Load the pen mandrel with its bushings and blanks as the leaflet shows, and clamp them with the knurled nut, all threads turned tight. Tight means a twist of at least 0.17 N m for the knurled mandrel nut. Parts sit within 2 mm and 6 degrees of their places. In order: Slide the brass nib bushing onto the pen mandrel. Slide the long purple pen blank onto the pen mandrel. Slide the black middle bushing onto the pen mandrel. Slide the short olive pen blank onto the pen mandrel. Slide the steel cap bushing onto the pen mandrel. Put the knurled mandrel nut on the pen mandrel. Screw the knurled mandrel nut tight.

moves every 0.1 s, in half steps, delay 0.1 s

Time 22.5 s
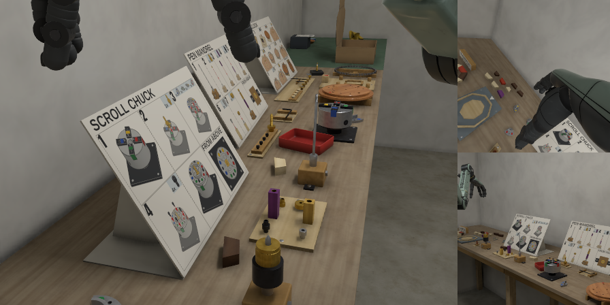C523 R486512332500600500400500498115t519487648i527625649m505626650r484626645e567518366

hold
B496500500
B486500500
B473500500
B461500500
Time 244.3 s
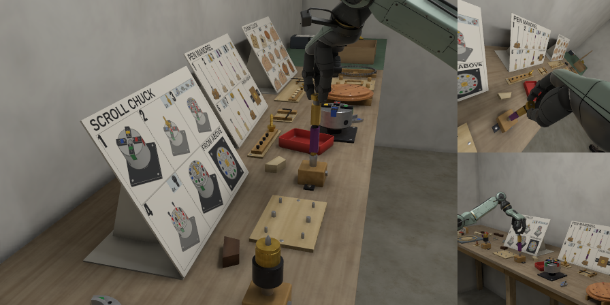C523 R549563486500600500483500599009t518542648i532576650m507566646r487552568e630538422

R497498501500502500500
R497500501500512500500
R496500500500522500500
R496498500500526500500
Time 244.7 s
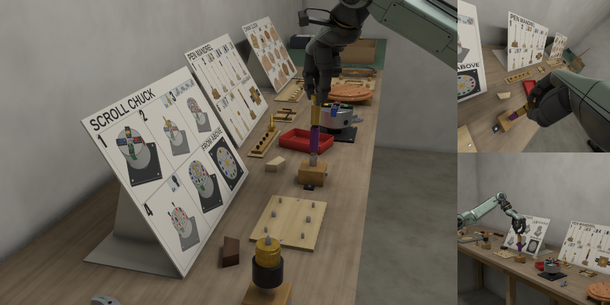C523 R549563486500600500489500599009t518542648i532575650m508566647r487552568e629538422

R496500500500528500500
R494500499500528500500
R493498500498526499500
R493498500498516499500t513528488i495478492
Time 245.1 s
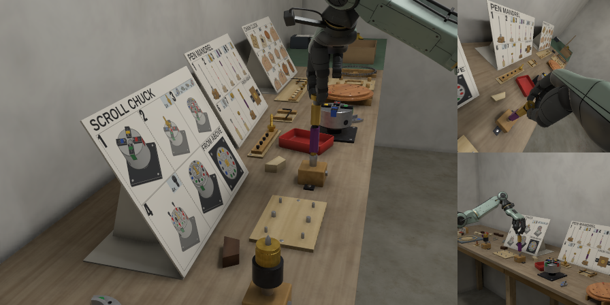C523 R549563486500600501510499600009t518542648i532575650m508566647r487552568e625536422

hold
hold
R500500500500500500500t514528488m500497499
hold
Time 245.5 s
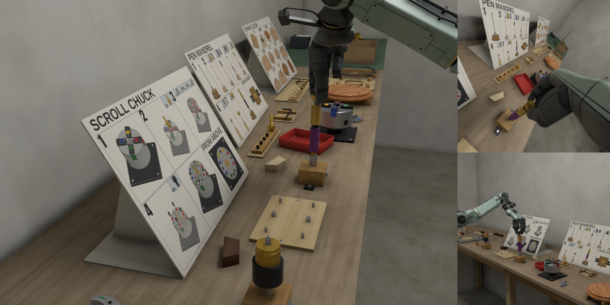C523 R549563486500600500514500599009t518542647i530576650m508566647r487552568e623535423

hold
Ri497477491m499499500
R500500500500500500500
hold
hold
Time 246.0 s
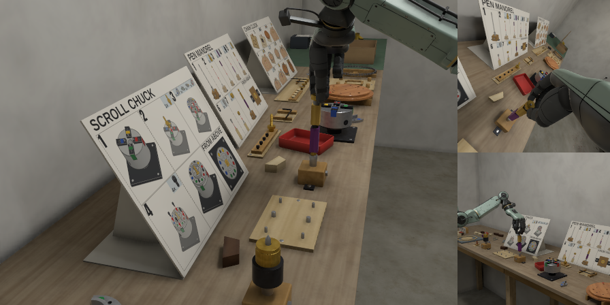C523 R549563485500600501514499599009t519543647i530576650m507565647r487552568e624535422

hold
R500500500500500500500
Rt514528488i497476490m501500500
hold
hold
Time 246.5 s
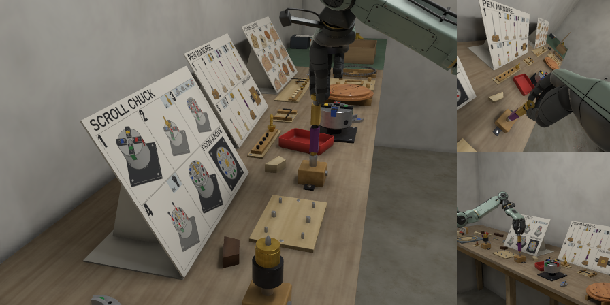C523 R549563485500600501514499599008t519543647i531576650m507565647r487552568e624535422

hold
Rt512527489i495477491m499494496
Rt508518494i496485495m499496498
Rt502504499i499496499m500500501
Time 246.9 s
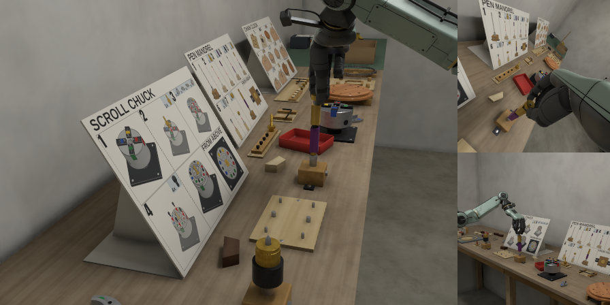C523 R550563485500600501514499599007t520543648i532576650m508562645r487552568e624535422

Rt500499500i501500500m501504502
Ri501501500m501505502
Rt501500500
Rt501500500i500501500m500503501
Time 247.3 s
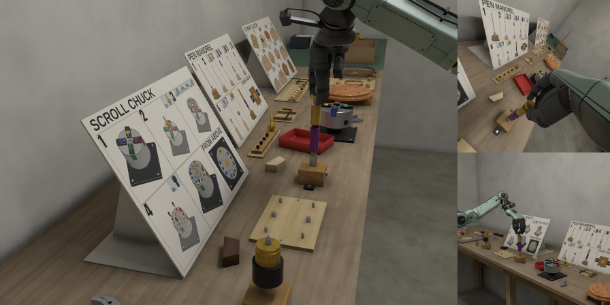C523 R549563485500600501514499599012t519540648i533578650m508565647r487552568e624535422

Rt501497500i500504500m500505501
Rt501491500i499507499m500514501r500498504
Rt501490500m500516501r500497508
Rt500493501i498502500m500510502r500497508
Ri499499500r500499506
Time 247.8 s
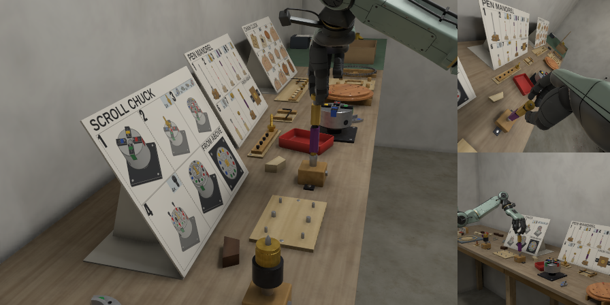C523 R549563485500600501514499599028t520533648i532584649m508578648r487550571e624535422

Rt500500501i499497501r500499505
Rt500501500
hold
hold
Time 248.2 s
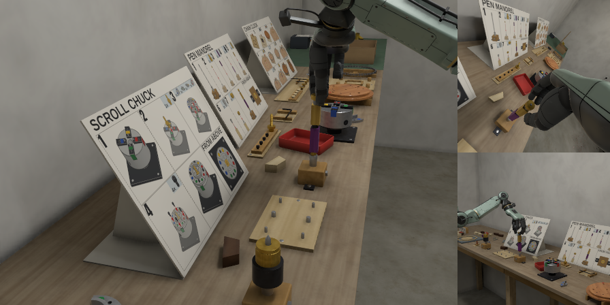C523 R549563485500600501514499599032t520531649i531582650m508582650r487548579e624535422

R496500502500492500500i500499500m500499500
R493498503498484499500
R495498501497478501500
R497500501499472502500
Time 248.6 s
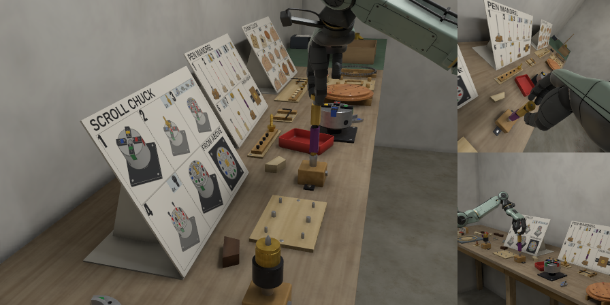C523 R549563486501600500508500600030t520531649i531581650m508581650r487548579e624535423

R502502501500468500500
R503500499500468500500
R500498500500468500500
R500500500500468500500
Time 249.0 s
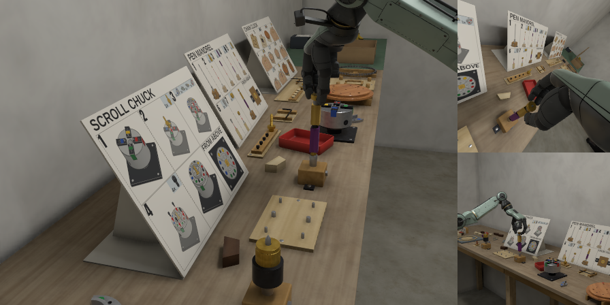C523 R548563486500600500485500599030t520531649i531581650m508581650r487548579e629538422

R500500500499466502500
R500500500499466502500
R502500501500468500500
R500500500502468501500
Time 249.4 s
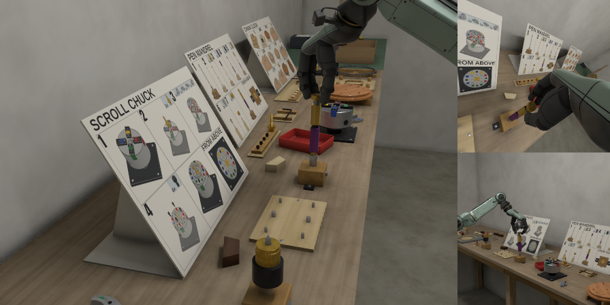C523 R548563486501600500460501592030t520531649i531581650m508581650r487548579e634540423

R500500500499468502500
R500500500499468502500
R502500501500468500500
R502500501500468500500
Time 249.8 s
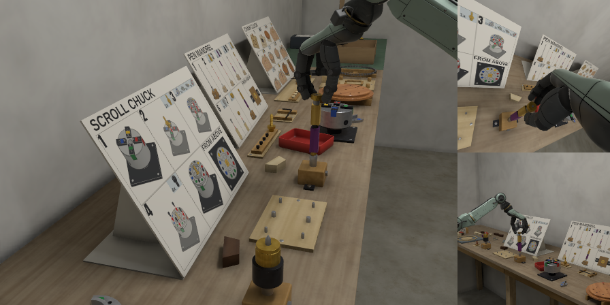C523 R548563486500600500439500579030t520531649i531581650m508581650r487548579e637541423

R500500500499468502500
R500500500499468502500
R500500500500468500500
R500500500500468500500
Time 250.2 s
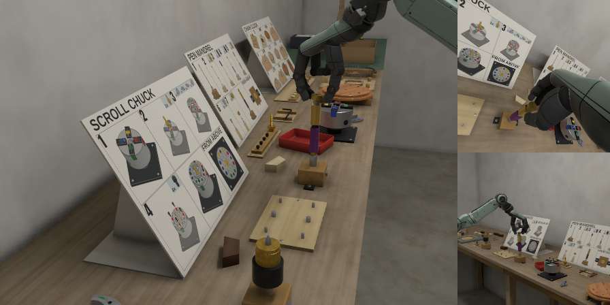C523 R548563486500600500421500562030t520531649i531581650m508581650r487548579e639541425

R501500503500470500500
R499500502500472500500
R500500500497478501500
R501500498497484501500
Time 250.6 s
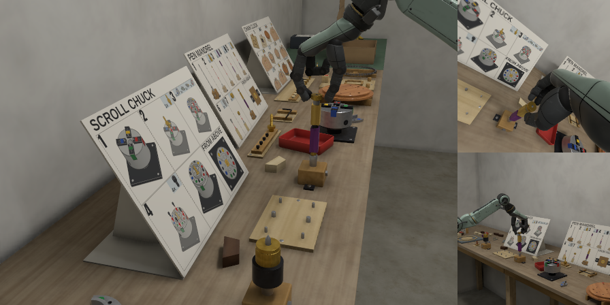C523 R548563486500600501409500541030t520531649i531581650m508581650r487548579e639540428

hold
hold
hold
Rt500503500i500495500m500496500
Rt500505500i500493500m500495500
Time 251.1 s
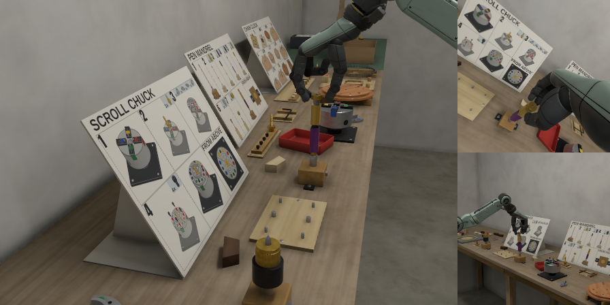C523 R548563486500600500406500535030t520531649i531581650m508581650r487548579e639540430

Ri500493500m500495500
Rt500504500i500493499m500495500
Rt500504500i500498499m500495500
Rt500504500m500499500
